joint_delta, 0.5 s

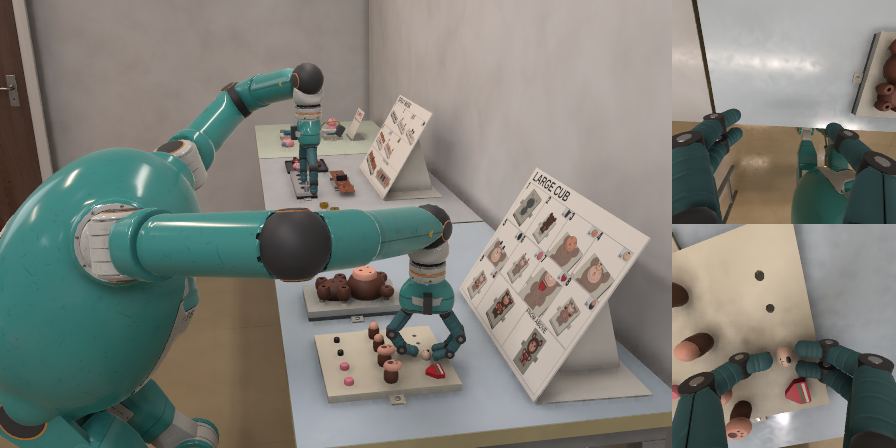R joints 121 67 -92 93 101 -78 59, 566 -210 16, 0 1 -100, 99 -14 0, 21, tips 0 -20 129, 12 19 131, -12 19 130. L joints 132 100 -72 124 -61 102 -28, 386 293 194, 0 0 -100, 9 -100 0, 94, tips 0 56 146, 12 -55 147, -12 -55 147. Torso joints 346. Base. Camera 371 -1196 596, 4 95 -32, 100 -5 -2

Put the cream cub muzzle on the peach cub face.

R497499500500498503500488t500503500i500490500m500496501 L500500500500500500500501t500501500i500500500m500500500 B500500500
